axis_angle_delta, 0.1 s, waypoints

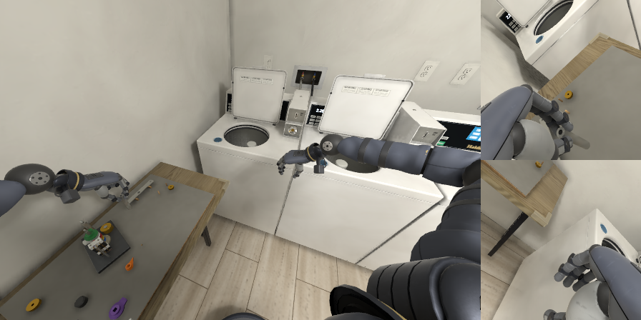R 518 -398 1013, 11 -7 -99, 73 68 3, 39, tips 15 19 125, 21 74 126, 4 74 125, -12 74 122, -28 76 110. L 605 246 1041, 3 -3 -100, -65 76 -4, 4, tips 15 -38 124, 24 -55 126, 6 -58 125, -11 -42 56, -22 -42 51. Base. Camera 130 -30 1510, 71 -27 -65, -35 -94 0

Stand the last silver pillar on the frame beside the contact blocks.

right position: 0.0 -0.1 0.0; rotation: -0.79 -0.56 0.24 0.8; gripper: 4.0; thumb: 0.0 0.0 0.0; index: 0.0 0.1 0.0; middle: 0.0 0.0 0.0; ring: 0.0 0.0 0.0; little: 0.0 0.0 0.0
left position: -5.9 4.3 1.0; rotation: 0.01 0.03 -1.00 14.5; gripper: 0.0; thumb: 0.2 -1.1 -0.3; index: -0.2 0.6 -0.3; middle: 0.0 0.4 -0.2; ring: 0.0 0.0 0.0; little: 0.0 0.0 0.0
base: 0.0 0.0 -0.1
